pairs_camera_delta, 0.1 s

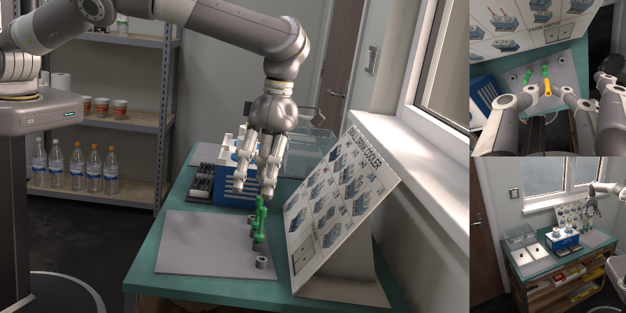R 66 41 944, -12 96 25, -32 21 -93, 6, tips 0 -16 175, 30 95 177, 0 13 178, -30 98 175. Base. Camera 507, 11 -95 -31

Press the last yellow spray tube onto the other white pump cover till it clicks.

position x=-11 y=-37 z=+47 rotation rx=+1.1 ry=-6.1 rz=-1.5 grip=-6 thumb thumb_x=+0 thumb_y=+14 thumb_z=-6 index index_x=+0 index_y=-1 index_z=+0 middle middle_x=+0 middle_y=-22 middle_z=-10 ring ring_x=+0 ring_y=-2 ring_z=+1 | base forward=+0 left=+0 turn_left=+0.0
